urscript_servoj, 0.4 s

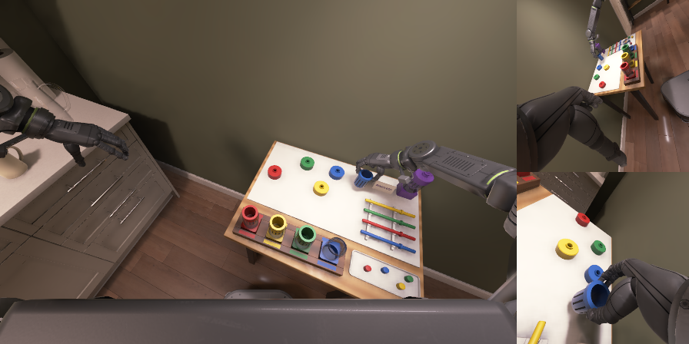R joints 64 58 -98 59 136 -38 -76, 545 -403 944, 0 -1 -100, 69 73 -1, 43, tips 13 10 104, 20 65 105, 6 66 105, -8 34 53, -18 33 48. L joints -48 98 40 95 130 -68 -74, 438 391 1168, 0 1 -100, -26 97 1, 81, tips 13 10 103, 18 -89 104, 3 -90 105, -11 -90 102, -24 -88 86. Torso joints 901. Base. Head 0 55. Camera 127 0 1560, 57 0 -82, 0 -100 0
servoj([1.1243, 1.0148, -1.7047, 1.0323, 2.3822, -0.6693, -1.3236]) # right
rq_move(118) # right
set_thumb([0.013, 0.010, 0.104]) # right
set_index([0.020, 0.065, 0.105]) # right
set_middle([0.006, 0.066, 0.105]) # right
set_ring([-0.008, 0.034, 0.053]) # right
set_little([-0.018, 0.033, 0.048]) # right
servoj([-0.8364, 1.7149, 0.7045, 1.6642, 2.2692, -1.1830, -1.2880]) # left
rq_move(0) # left
set_thumb([0.013, 0.010, 0.103]) # left
set_index([0.018, -0.089, 0.104]) # left
set_middle([0.003, -0.090, 0.105]) # left
set_ring([-0.011, -0.090, 0.102]) # left
set_little([-0.024, -0.088, 0.086]) # left
set_torso([0.901])
set_base([0.000, 0.000, 0.0000])
set_head([0.0004, 0.9601])

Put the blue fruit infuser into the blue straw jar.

servoj([1.1872, 1.2348, -1.7047, 1.5188, 2.2050, -0.8545, -1.4724]) # right
rq_move(167) # right
set_thumb([0.014, 0.033, 0.100]) # right
set_index([0.018, 0.052, 0.102]) # right
set_middle([0.005, 0.053, 0.102]) # right
set_ring([-0.008, 0.034, 0.050]) # right
set_little([-0.017, 0.033, 0.045]) # right
servoj([-0.8385, 1.7181, 0.7042, 1.6614, 2.2717, -1.1815, -1.2898]) # left
set_base([0.000, 0.000, 0.0002])
